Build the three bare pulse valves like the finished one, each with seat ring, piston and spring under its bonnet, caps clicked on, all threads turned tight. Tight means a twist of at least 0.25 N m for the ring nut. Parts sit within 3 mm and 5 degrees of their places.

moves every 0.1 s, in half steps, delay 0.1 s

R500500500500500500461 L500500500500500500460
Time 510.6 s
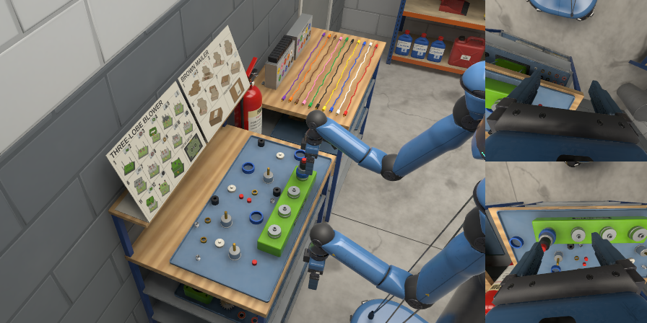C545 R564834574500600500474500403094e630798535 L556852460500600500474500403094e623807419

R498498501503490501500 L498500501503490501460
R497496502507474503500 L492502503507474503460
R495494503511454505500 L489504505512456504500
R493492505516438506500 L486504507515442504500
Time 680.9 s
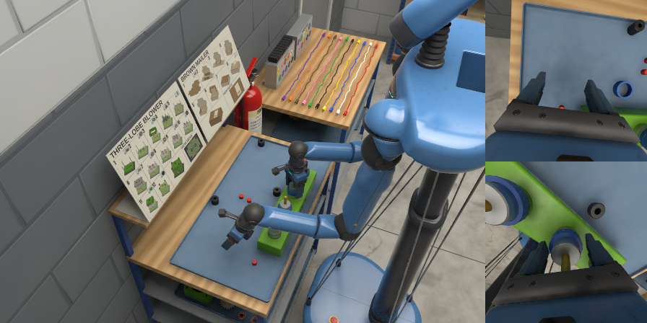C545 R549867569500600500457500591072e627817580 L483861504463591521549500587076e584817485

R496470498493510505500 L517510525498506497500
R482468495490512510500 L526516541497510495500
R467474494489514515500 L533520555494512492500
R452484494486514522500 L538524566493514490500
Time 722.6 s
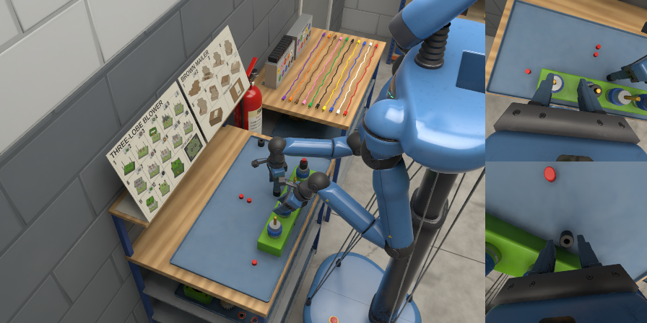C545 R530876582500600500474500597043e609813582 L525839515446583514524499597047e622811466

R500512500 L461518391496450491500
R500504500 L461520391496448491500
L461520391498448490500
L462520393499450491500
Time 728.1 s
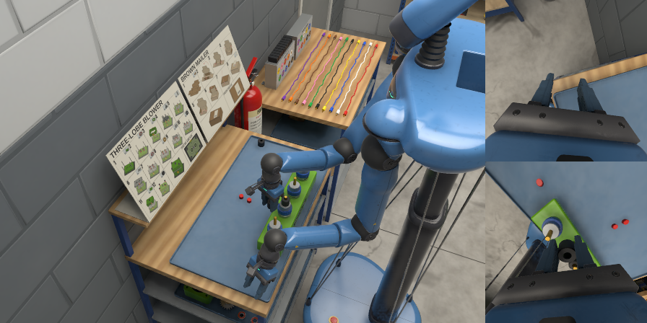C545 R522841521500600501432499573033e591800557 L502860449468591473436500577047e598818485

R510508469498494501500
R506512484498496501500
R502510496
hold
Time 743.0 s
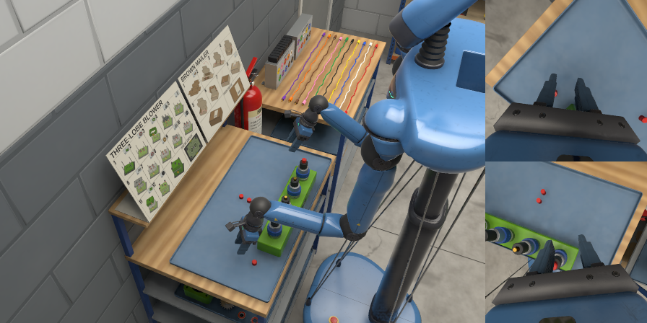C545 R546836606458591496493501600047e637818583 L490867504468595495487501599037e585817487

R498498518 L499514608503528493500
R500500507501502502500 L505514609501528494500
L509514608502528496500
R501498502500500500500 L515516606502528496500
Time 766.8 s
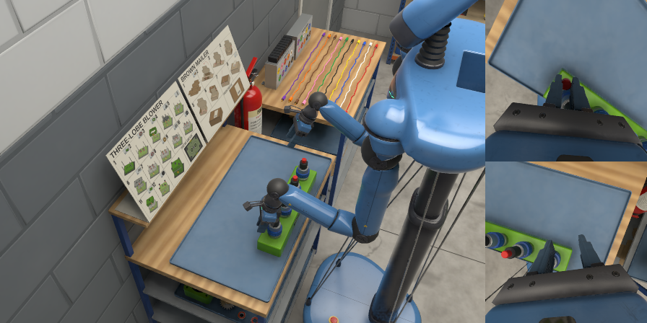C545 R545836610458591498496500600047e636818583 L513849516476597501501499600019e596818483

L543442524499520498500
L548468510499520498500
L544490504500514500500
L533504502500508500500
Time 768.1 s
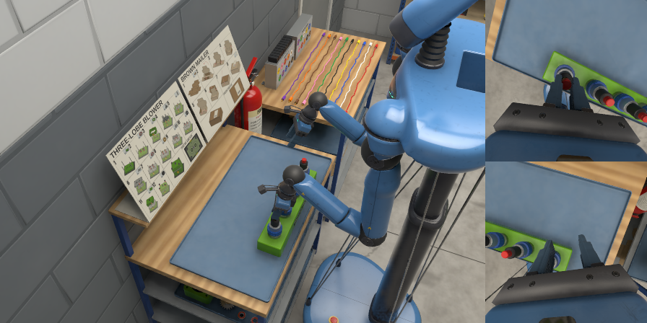C545 R545836610458591498496500600047e636818583 L525845519476597504515500599019e603817479

L500512500
L500510500
L500510500
L500512500
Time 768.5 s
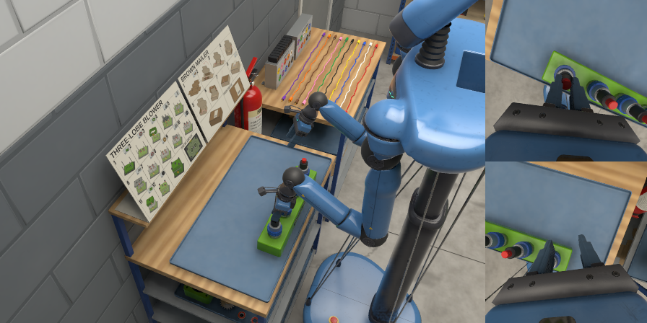C545 R545836610458591498496500600047e636818583 L525847519476597504515500599019e604817478

L500510500
L499516498
L497520499
L497524499
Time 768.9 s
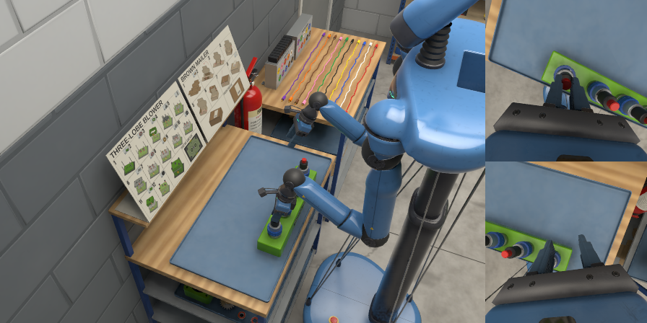C545 R546835610457590498496500600047e636817583 L525848519475597504515499599019e604817478

L497528499
L497528499
hold
hold
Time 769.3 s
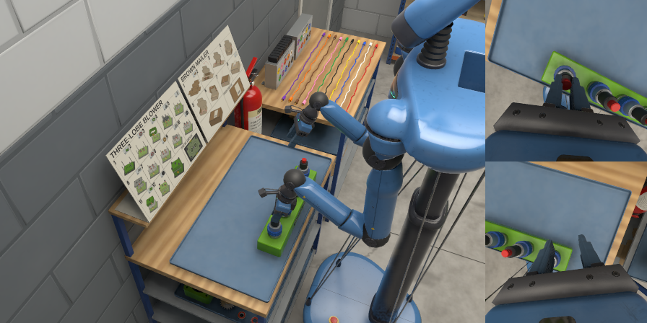C545 R546835610457590498496500600047e636817583 L525848519475597504515500599019e605817478

L498518501
L498512501
L500506500
L500500500
L500498500
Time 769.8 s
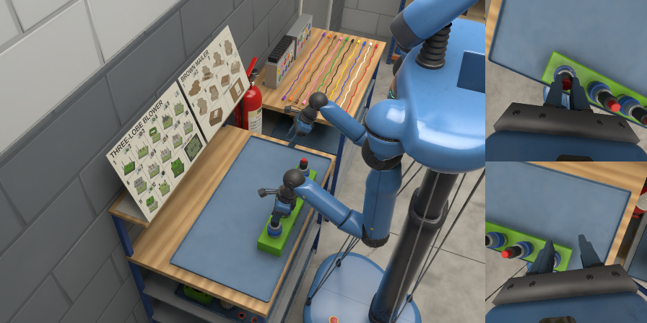C545 R545836610458591498496500600047e636818583 L525848519476597504515500599019e605817478

L500496500
hold
hold
L500494500500500500514
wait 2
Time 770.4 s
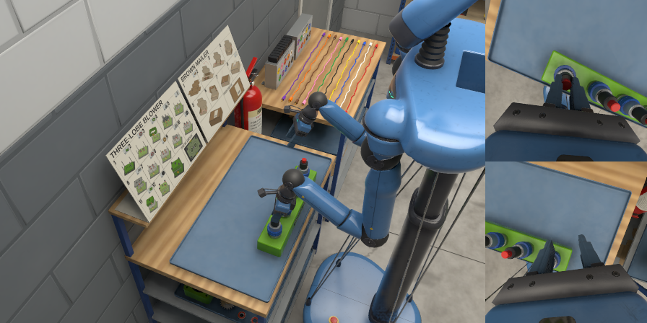C545 R545836610458591498496500600047e636818583 L525848519476597504516500599021e604817478

hold
hold
hold
L498492501
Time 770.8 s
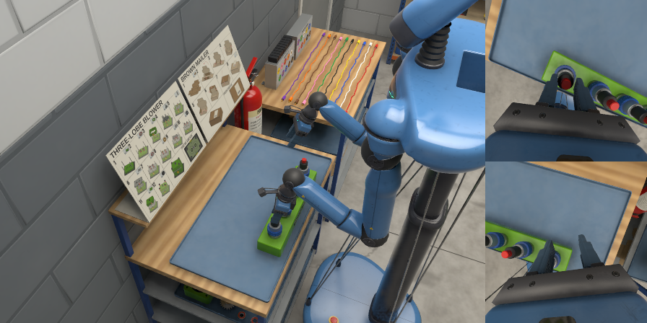C545 R545836610458591498496500600047e636818583 L525847518476597504515500599033e604817478

L497474502
L491464504499500506500
L485466506501500516500
L479470508504500524500
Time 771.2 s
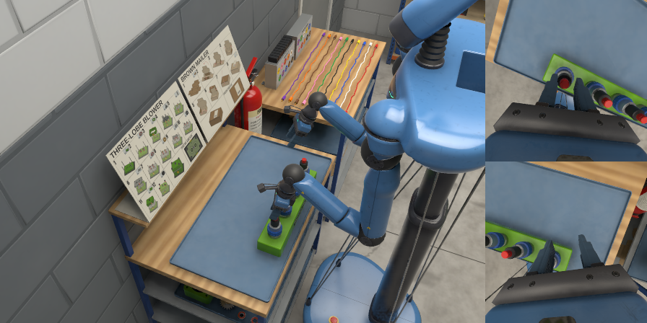C545 R545836610458591498496500600047e636818583 L522840520468595505515500599033e603817479

L475472510506500530500
L475476510506500533500
L477478509504500531500
L479478508505500525500
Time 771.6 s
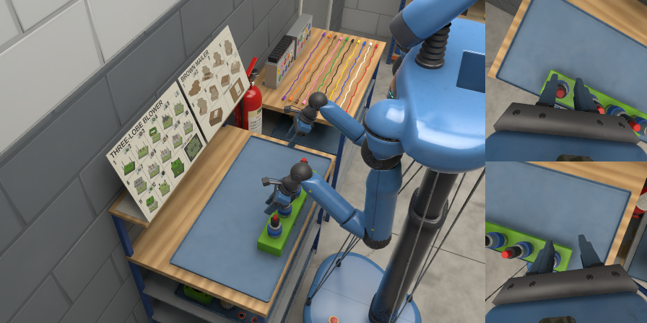C545 R545836610458591498496500600047e636818583 L517835521449586508515500599033e607816475

L480480509504500519500
L484484509501500512500
L489490505502500506500
L492494503
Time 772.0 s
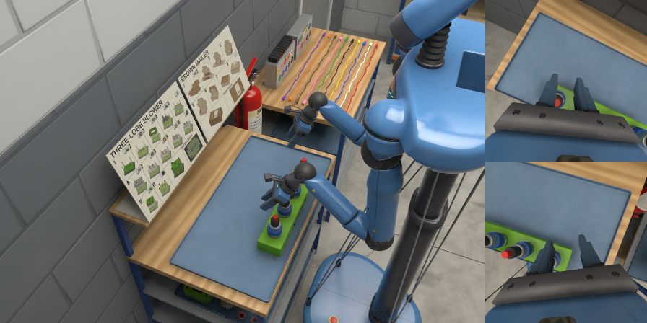C545 R545836610458591498496500600047e636818583 L513832523441580509515500599033e608816474

hold
hold
hold
hold
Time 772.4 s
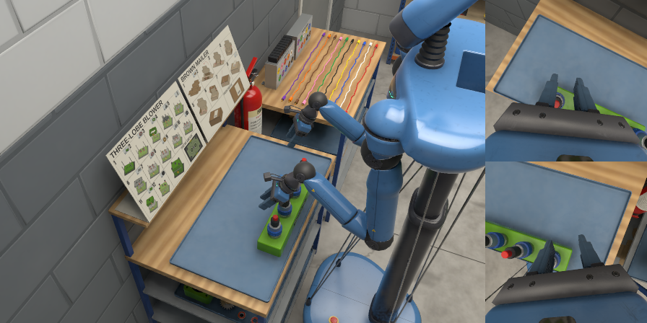C545 R545836610458591498496500600047e636818583 L513831523441580510515500599033e607816475

hold
hold
hold
hold
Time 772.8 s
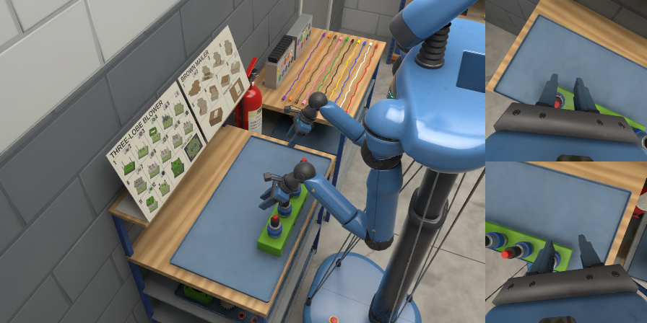C545 R545836610458591498496500600047e636818583 L513831523441580510515500599033e607816475

hold
hold
hold
hold
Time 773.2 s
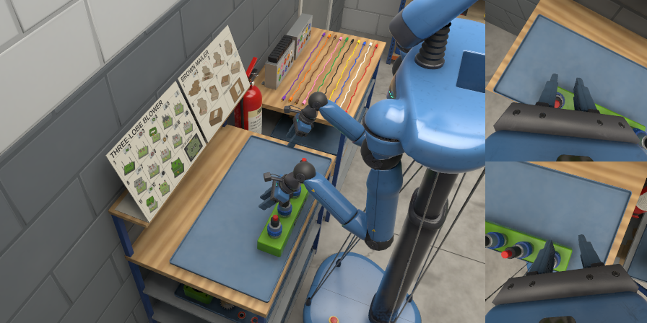C545 R545836610458591498496500600047e636818583 L513831523441580510515500599033e607816475

done
